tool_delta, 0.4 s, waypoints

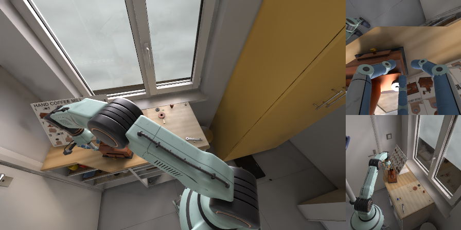R -442 608 291, 1 100 0, -73 1 69, 34, tips 0 -26 146, 23 13 146, -21 10 145. Base. Camera 733, 0 76 65, 100 0 0

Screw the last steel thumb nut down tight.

R472511501500500500502t500500500i499500500m499503501 B500500500
